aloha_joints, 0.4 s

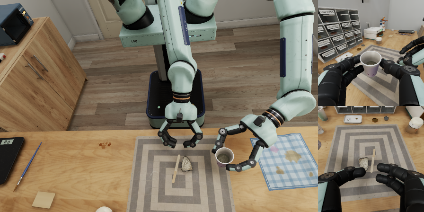R joints -48 73 -35 83 149 -16 -10, 765 58 81, 61 -8 -79, -13 -99 0, 25, tips 0 -25 159, 15 23 160, -15 23 160. L joints 17 62 -6 70 59 66 -62, 830 205 138, 53 -78 -34, -83 -56 0, 41, tips 0 33 176, 15 -32 178, -15 -30 178. Torso joints 533. Camera 1044 85 744, -57 -14 -81, -5 99 -14
[0.291, 1.086, -0.110, 1.215, 1.031, 1.148, -1.076, 0.27, 0.000, 0.033, 0.176, 0.015, -0.032, 0.178, -0.015, -0.030, 0.178, -0.843, 1.279, -0.619, 1.444, 2.595, -0.272, -0.174, 0.17, 0.000, -0.025, 0.159, 0.015, 0.023, 0.160, -0.015, 0.023, 0.160, 0.533]

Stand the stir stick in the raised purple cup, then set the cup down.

[0.291, 1.085, -0.110, 1.217, 1.031, 1.148, -1.077, 0.25, 0.000, 0.031, 0.176, 0.015, -0.030, 0.178, -0.015, -0.029, 0.178, -0.700, 1.323, -0.500, 1.266, 2.497, -0.374, -0.133, 0.17, 0.000, -0.025, 0.159, 0.015, 0.023, 0.160, -0.015, 0.023, 0.160, 0.533]
